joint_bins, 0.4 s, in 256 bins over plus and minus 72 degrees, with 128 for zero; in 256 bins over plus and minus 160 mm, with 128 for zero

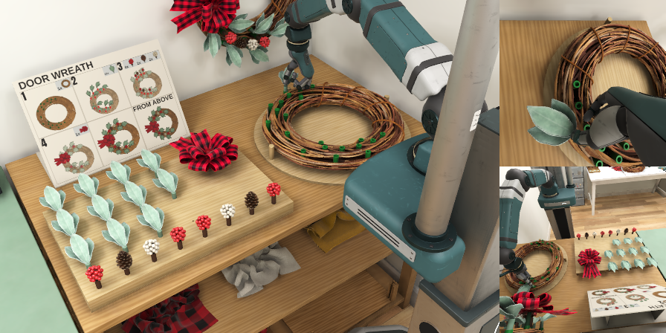R joints 11 67 56 57 136, 730 -119 65, 51 32 -80, -67 -43 -60, 0, tips 16 41 124, 17 70 108, 6 43 74. Torso joints 717. Base. Camera -434 761 940, 65 -41 -64, -55 -83 -3

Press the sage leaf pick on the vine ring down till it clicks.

128 131 126 127 130 0 128 128 128 128 128 128 128 128 128 128 128 128 128
